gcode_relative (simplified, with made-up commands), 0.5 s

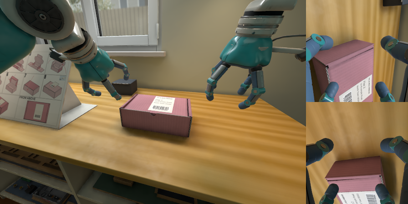R 440 -187 143, 20 0 -98, -26 96 -6, 79, tips 0 -46 123, 46 0 123, 0 46 123, -46 0 123. L 507 125 147, 69 -11 -71, 65 52 55, 80, tips 0 47 124, 47 0 123, 0 -46 123, -46 0 123. Base. Head 0 24. Camera 170 0 240, 91 0 -41, 0 -100 0

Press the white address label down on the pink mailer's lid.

M2
